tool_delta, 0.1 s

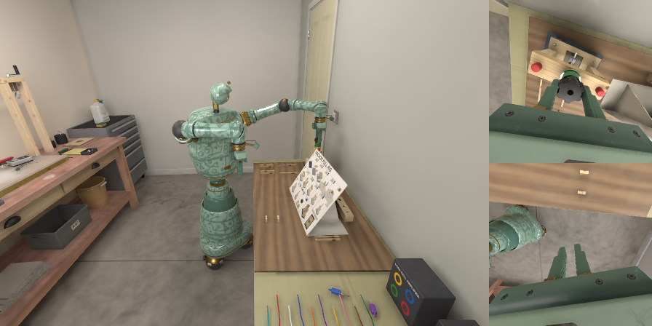R -46 491 974, 0 100 0, 28 0 -96, 17. L 472 508 1451, 0 100 1, 0 1 -100, 44. Base. Camera 765, -2 41 91, 100 5 0

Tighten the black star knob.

R500500500 L500500500500500500513 B500500500
